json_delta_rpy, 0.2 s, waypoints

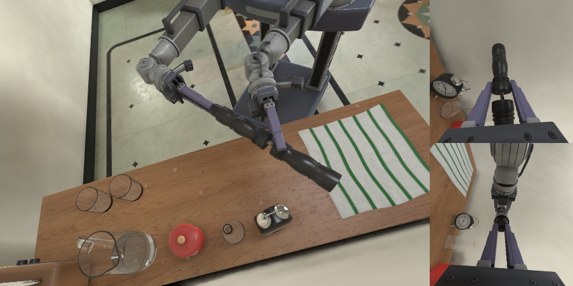R 696 68 279, 14 99 -1, 0 0 100, 14. L 724 268 280, 78 63 0, 1 -1 100, 40. Camera 909 320 723, -27 -37 -89, -52 83 -20

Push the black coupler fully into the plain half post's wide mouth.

{"right": {"position": {"x": 1.7, "y": 13.0, "z": -0.1}}, "left": {"position": {"x": 0.2, "y": -0.3, "z": 0.2}, "rotation": {"roll": 0.0, "pitch": 0.0, "yaw": -0.1}, "grip": 0.37}}
